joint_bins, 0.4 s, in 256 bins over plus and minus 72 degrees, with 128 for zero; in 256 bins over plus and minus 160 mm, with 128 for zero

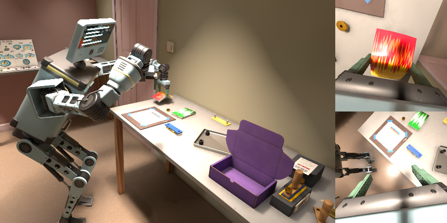R joints 131 43 -55 84 -66 109 -35, 520 -221 324, 0 47 -88, 100 1 1, 110. L joints 130 42 -97 63 -85 90 -127, 643 373 71, 0 0 -100, -53 85 1, 100. Torso joints 318. Base. Camera 586 -1375 700, 5 91 -40, 100 -4 5

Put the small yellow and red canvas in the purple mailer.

128 128 128 128 128 128 128 255 141 125 133 129 132 144 152 220 128 128 128 128
